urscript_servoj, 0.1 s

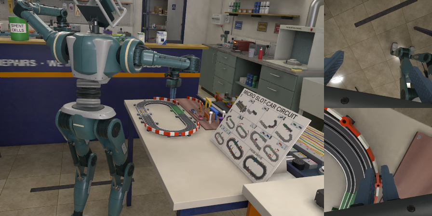R joints 78 61 -92 99 -98 78 -32, 454 -325 41, 0 0 -100, 94 -34 0, 13. L joints 13 129 -9 107 128 -85 8, 326 446 320, 0 0 -100, 0 -100 0, 110. Torso joints 431. Base. Camera -1300 -836 581, 90 30 -33, 33 -94 6
servoj([1.3572, 1.0721, -1.6124, 1.7233, -1.7079, 1.3597, -0.5521]) # right
rq_move(226) # right
servoj([0.2224, 2.2481, -0.1537, 1.8751, 2.2342, -1.4831, 0.1449]) # left
rq_move(0) # left
set_torso([0.431])
set_base([0.000, 0.000, 0.0000])

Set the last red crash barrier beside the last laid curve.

servoj([1.3811, 1.0993, -1.5821, 1.6267, -1.6669, 1.3951, -0.5527]) # right
rq_move(219) # right
servoj([0.2215, 2.2482, -0.1531, 1.8751, 2.2343, -1.4829, 0.1453]) # left
set_base([0.000, 0.000, 0.0002])
